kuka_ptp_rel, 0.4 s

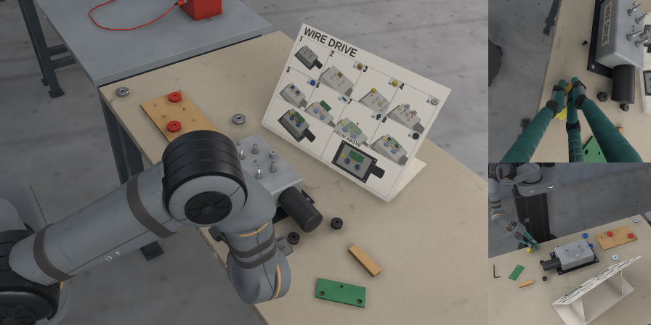R joints 75 -53 52 117 72 46 -85, 495 -109 31, 31 56 -77, 38 67 64, 15. Torso joints 805. Base. Camera 161 -584 877, 39 60 -70, 84 -54 2

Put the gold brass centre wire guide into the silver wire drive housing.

PTP_REL {A1 -5.48, A2 3.37, A3 -8.35, A4 0.65, A5 -10.31, A6 1.43, A7 11.52}
GRIP(7.4)
